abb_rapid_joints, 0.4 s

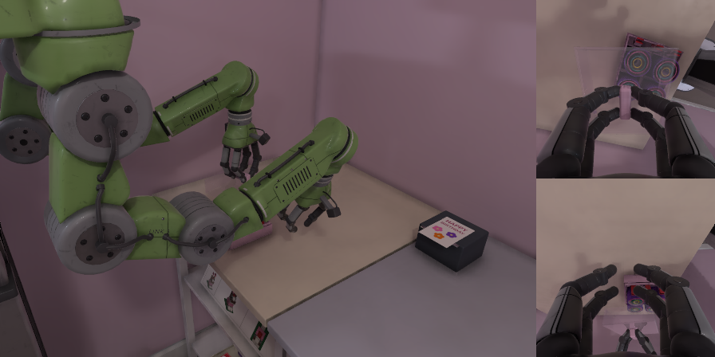R joints 0 -12 68 57 80 -142 -115, 502 -100 109, 0 39 -92, -100 1 0, 22, tips 18 -19 146, 18 19 147, -18 19 147, -18 -19 147. L joints -12 -20 90 43 60 -148 87, 484 112 142, 0 0 -100, -97 -26 0, 9, tips 18 12 146, 18 -13 146, -18 -13 146, -18 12 146. Torso joints 684. Base. Camera -31 -724 654, 51 72 -47, 81 -58 1
T_ROB_R: MoveAbsJ [0.0,-12.4,67.7,56.8,79.8,-142.2,-115.1], vmax, fine, tool0;
T_ROB_R: g_MoveTo 22.3;
T_ROB_R: Set_thumb [18.4,-19.2,146.4];
T_ROB_R: Set_index [18.4,19.1,146.8];
T_ROB_R: Set_middle [-18.4,18.9,146.8];
T_ROB_R: Set_ring [-18.4,-18.9,146.6];
T_ROB_L: MoveAbsJ [-12.0,-19.6,89.9,42.6,59.9,-147.7,86.8], vmax, fine, tool0;
T_ROB_L: g_MoveTo 9.2;
T_ROB_L: Set_thumb [18.5,11.8,145.8];
T_ROB_L: Set_index [18.4,-13.4,146.2];
T_ROB_L: Set_middle [-18.4,-12.8,145.9];
T_ROB_L: Set_ring [-18.4,12.5,145.5];
Set_torso [684.2];
Set_base [0.0,0.0,0.0];

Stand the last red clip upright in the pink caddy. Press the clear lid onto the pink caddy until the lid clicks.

T_ROB_R: MoveAbsJ [-0.1,-12.3,67.6,56.8,79.7,-142.0,-115.1], vmax, fine, tool0;
T_ROB_R: g_MoveTo 22.5;
T_ROB_R: Set_thumb [18.4,-19.3,146.4];
T_ROB_R: Set_index [18.4,19.2,146.8];
T_ROB_R: Set_middle [-18.4,19.1,147.0];
T_ROB_R: Set_ring [-18.4,-19.2,146.7];
T_ROB_L: MoveAbsJ [-17.6,-28.9,92.2,50.0,60.7,-149.0,78.6], vmax, fine, tool0;
T_ROB_L: g_MoveTo 0.0;
T_ROB_L: Set_thumb [18.4,-14.7,130.7];
T_ROB_L: Set_index [18.4,23.3,122.6];
T_ROB_L: Set_middle [-18.4,24.2,121.9];
T_ROB_L: Set_ring [-18.4,-23.2,122.6];
Set_base [0.2,0.0,0.0];
